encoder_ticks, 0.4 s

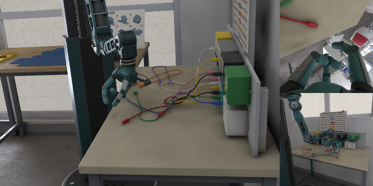R joints -3 9 101 0 -110 68, 467 -66 82, 28 -59 -76, 32 -69 65, 37, tips 0 29 107, 23 13 152, -22 13 152. Torso joints 745. Base. Camera 1685 -416 554, -88 33 -33, 38 92 -7
2010,2151,3197,2045,801,2824,37,0,29,107,23,13,152,-22,13,152,745,0,0,2048

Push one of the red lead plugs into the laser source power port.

2014,2151,3196,2046,801,2821,37,0,29,107,23,13,152,-22,13,152,745,0,0,2132
